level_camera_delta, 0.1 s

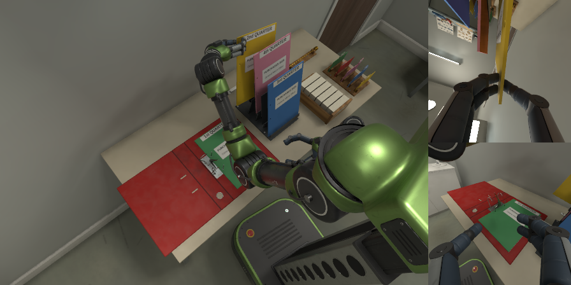R 337 942 466, -90 43 9, 3 -14 99, 59, tips 0 -39 145, 12 37 147, -12 37 146. L 137 731 805, 73 17 66, -68 30 67, 0, tips 0 8 144, 12 -7 146, -12 -7 146. Base. Camera 1922, 5 88 47, 100 -5 0

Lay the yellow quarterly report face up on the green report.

R500500500500500500501t500499500i500500500m500500500 L453484467497514498500t500471481i500524486m500525486 B500500500
